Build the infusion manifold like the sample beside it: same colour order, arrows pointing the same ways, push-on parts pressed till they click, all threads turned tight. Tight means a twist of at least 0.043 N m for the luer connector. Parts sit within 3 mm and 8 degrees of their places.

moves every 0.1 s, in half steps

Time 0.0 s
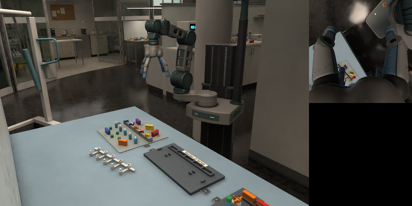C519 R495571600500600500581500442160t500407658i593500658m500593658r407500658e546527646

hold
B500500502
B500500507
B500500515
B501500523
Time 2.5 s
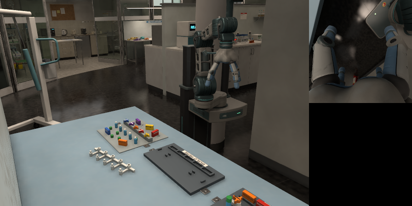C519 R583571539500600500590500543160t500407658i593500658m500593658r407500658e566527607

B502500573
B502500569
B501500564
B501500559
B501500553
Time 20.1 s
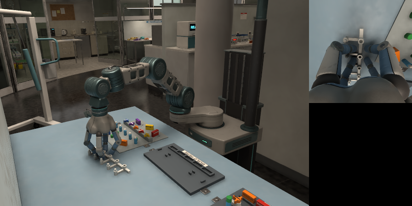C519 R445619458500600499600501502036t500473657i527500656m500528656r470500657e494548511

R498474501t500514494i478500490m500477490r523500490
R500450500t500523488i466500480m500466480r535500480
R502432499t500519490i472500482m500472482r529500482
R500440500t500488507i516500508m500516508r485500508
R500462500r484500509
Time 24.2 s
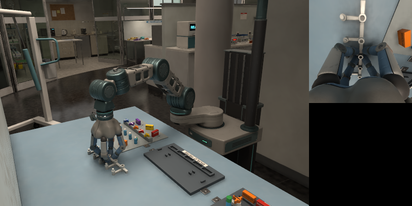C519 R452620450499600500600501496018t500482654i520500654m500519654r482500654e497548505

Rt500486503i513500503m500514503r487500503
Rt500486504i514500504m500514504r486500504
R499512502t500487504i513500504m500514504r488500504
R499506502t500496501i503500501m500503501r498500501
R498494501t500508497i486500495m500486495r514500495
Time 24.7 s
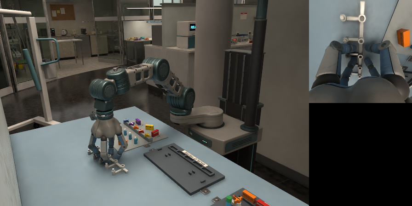C519 R452619450499600500600501496039t500471657i530500656m500529656r472500657e497548506

R498476501t500520491i470500486m500470486r529500485
R500450500t500528484i460500473m500460473r540500472
R501432502t500522487i469500478m500469477r531500477
R500438500t500512493i477500485m500477484r524500483
R500458500t500506498i485500492m500484491r518500490
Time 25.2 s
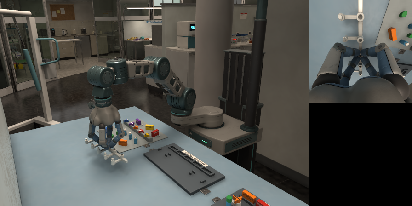C519 R451606450500600500600500496009t500485651i514500651m500514651r486500651e498547505

Rt500501501i492500497m500491496r510500495
R500500500t500500501i495500498m500494497r507500497
R498506501t500500501i496500498m500496498r505500497
Rt500498501i500501500m499500500r501500499
R500502500t500496502i503500501m500504502r498500501
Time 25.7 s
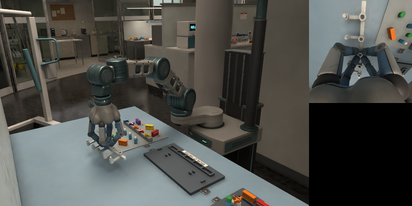C519 R451606450500600500600500496013t500482654i516500652m500514652r485500652e498547504

Rt500495502i505500502m500507503r496500502
Rt500498502i504500503m500505503r496500503
Rt500495503i508500505m500509505r490500505
Rt500496502
Ri504500502m500505502r494500502
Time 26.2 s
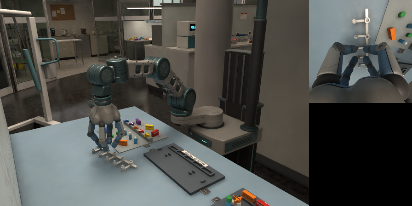C519 R451606450500600500600500496030t500475657i524500657m500524657r476500657e498547504

hold
hold
R502494501500498500500
R506488505500496500500
R515486514500492500500
R522490523500490500500
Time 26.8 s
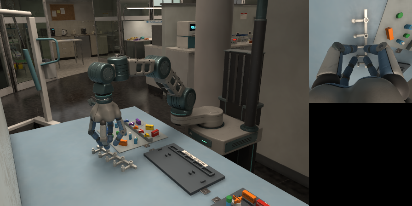C519 R453604451500600500600500499032t500475658i525500658m500526657r474500657e499545506

R519500521500492500500
R515510514
R509514508500498500500
R503508503
R500504500
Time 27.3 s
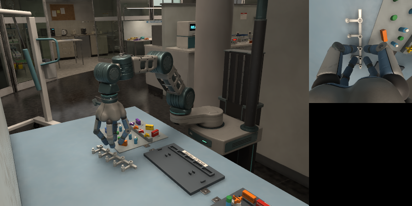C519 R456606455500600500600500503032t500475658i525500658m500526657r474500657e501542511

R499504498
hold
hold
hold
R498522501
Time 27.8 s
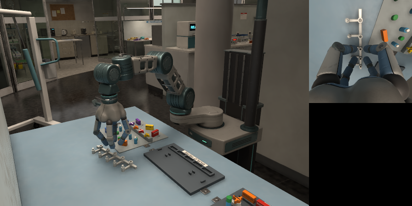C519 R456606454500600500600500503032t500475658i525500658m500526657r474500657e501542511

R498544501
R498556501
R500552500
R500542500
R500532500
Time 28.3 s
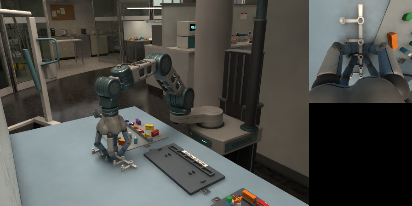C519 R456619454500600500600500503032t500475657i525500657m500525657r474500657e500544510

R500522500
R500520500t500505500i495500500m500495500r504500500
Ri496500500m500496500
Rt500505500r505500500
Rt500505500i496500500m500496500r505500500
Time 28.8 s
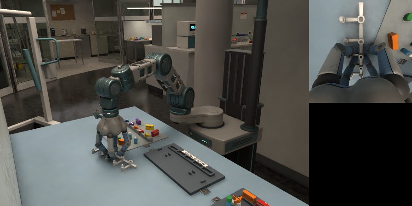C519 R456619454499600499600501503024t500480657i522500657m500522657r478500657e500544510

Rt500505500i496500500
Rt500505500i496500500m500496500r505500500
Rt500503500i496500500m500496500r505500500
Rt500506497i491500496m500491496r510500496
Rt500518488i472500483m500473483r528500482
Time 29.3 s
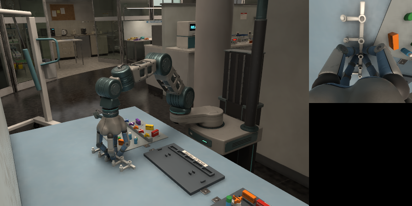C519 R456619454499600499600501503015t500484657i519500657m500518657r482500657e500544511

Rt500529480i458500468m500459468r541500467
Rt500530478i456500464m500458464r543500463
Ri458500465m500459466r542500465
Rm500460466
hold
Rt500528480
hold
Rt500515491i476500486m500477486r524500486
Rt500501500i501500500m500501500r500500499
Rt500498500i502500500m500502500r498500500
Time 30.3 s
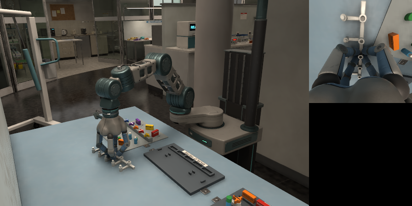C519 R456619454499600499600501503013t500485656i518500655m500517655r483500656e500544511

Rt500496500i504500500m500504500r496500500
Rt500491501i508500501m500508501r493500501
Rt500488502i511500502m500511502r490500502
Rt500486503i513500503m500513503r488500503
Rt500487504i513500504m500513504r487500504
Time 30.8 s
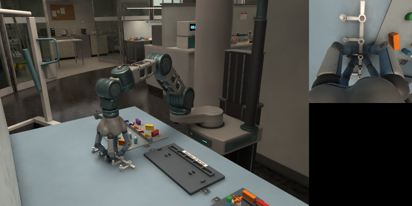C519 R456620454499600499600501503029t500476655i525500655m500524655r477500655e500544510

R500512500t500488504i512500504m500512504r488500504
R501504502t500497501i503500501m500503501r498500501
R501492502t500507497i488500496m500488496r513500495
R500474500t500517492i474500488m500474488r526500487
R500450500t500525486i463500477m500464477r537500476
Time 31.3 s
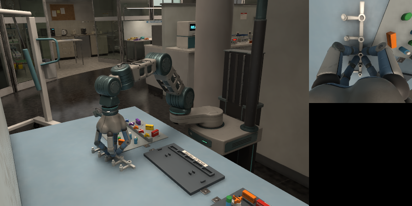C519 R456616454500600500600500503008t500484651i512500650m500511650r489500649e500543511

R500434500t500522487i468500477m500468477r532500477
R498440501t500490507i510500507m500508506r490500507
R500460500t500496503i499500501m500496500r501500501
R500484500t500487507i516500508m500514507r483500508
R500500500i514500506r486500506
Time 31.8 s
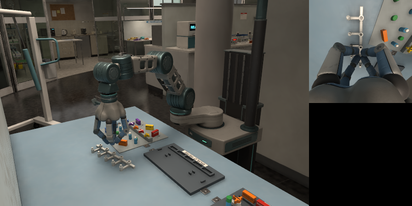C519 R456605454500600500600500503019t500479655i517500654m500517654r483500654e501542510

Ri512500506m500512505
R500506500
hold
hold
hold
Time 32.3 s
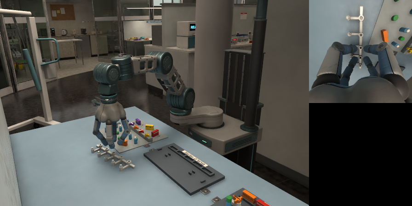C519 R456606454500600500600500503032t500474657i525500658m500525657r475500657e501542510

R497522503500502500500
R492542507
R494554506500504500500
R497554503
R501546502500502500500
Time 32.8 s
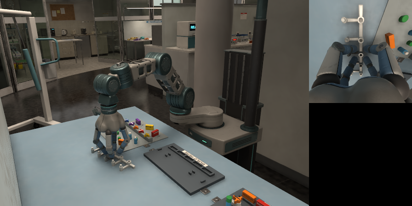C519 R455617455500600500600500501032t500474657i525500658m500525657r475500657e500543511

R501534502
R500522500
R500520500t500505500i495500500m500495500r504500500
Rm500496500
Rt500505500m500496500r504500500
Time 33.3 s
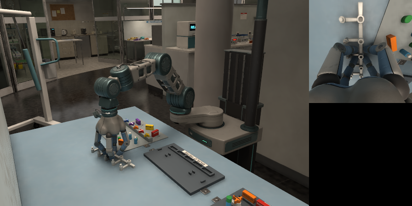C519 R455619456499600500600501501025t500479657i523500657m500522657r478500657e499544511

Rt500505500i495500500m500496500r504500500
Rt500505500m500496500r504500500
Rt500505500i495500500m500496500r504500500
Rt500499500i495500500m500501500r504500500
Rt500506497i492500496m500492496r508500496
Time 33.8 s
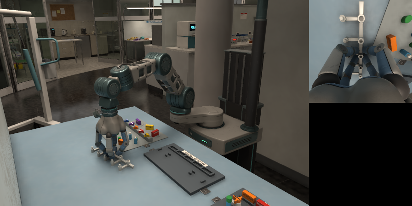C519 R454619456499600500600501501019t500482658i520500658m500520657r481500658e500544511

Rt500518490i473500484m500473484r527500484
Rt500529481i459500469m500459469r541500469
Rt500530478i456500463m500457464r543500463
Ri457500465r542500464
Ri458500465m500459465r542500465
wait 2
R502510499
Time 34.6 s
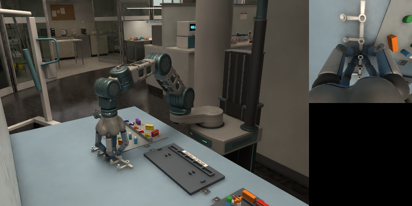C519 R454620455499600499600501501011t500486655i516500655m500515655r484500655e499544511

R502504499t500522486i466500476m500467476r534500476
R502502499t500508496i487500494m500488494r513500494
Rt500499500i501500500m500501500r499500500
Rt500497500i503500500m500503500r497500500
Rt500496499i504500499m500504499r496500499
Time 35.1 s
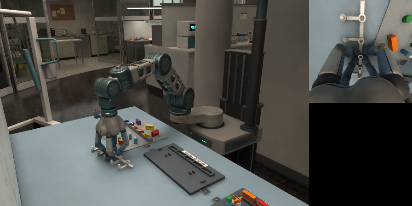C519 R455619455500600500600500501017t500483656i519500656m500518656r482500656e500544511

hold
Rt500498500i503500500r497500500
hold
Rt500499501i502500501m500502501r498500501
R499494498500504500500m500501501r498500501
R499488498500506500500i502500501r498500501
R500490500t500498501i500500501
